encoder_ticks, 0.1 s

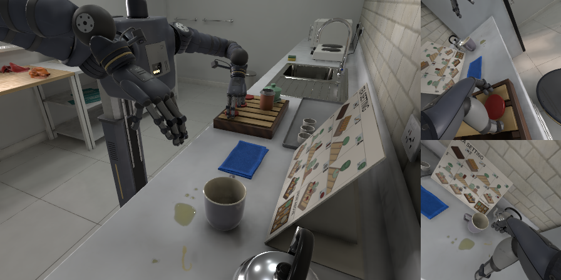R joints 34 123 -31 129 101 -45 26, 388 -412 1125, 0 0 -100, 100 0 0, 96, tips 15 -12 123, 21 106 124, 4 106 125, -13 107 122, -28 104 102. L joints 58 64 -67 134 81 -58 -11, 365 131 959, 1 0 -100, -25 97 0, 71, tips 15 -4 125, 24 -89 125, 6 -90 126, -10 -41 61, -22 -40 55. Torso joints 716. Base. Camera 681 -808 1364, -35 80 -48, 92 40 0
2437,3451,1698,3518,3192,1538,2346,96,15,-12,123,21,106,124,4,106,125,-13,107,122,-28,104,102,2703,2771,1281,3567,2972,1391,1926,71,15,-4,125,24,-89,125,6,-90,126,-10,-41,61,-22,-40,55,716,0,0,2048

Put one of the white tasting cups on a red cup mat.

2438,3450,1698,3517,3192,1538,2345,96,15,-12,123,21,106,124,4,106,125,-13,107,122,-28,104,102,2734,2768,1272,3567,2990,1384,1933,69,15,-6,125,24,-87,125,6,-88,126,-10,-41,65,-21,-39,58,716,0,0,2048
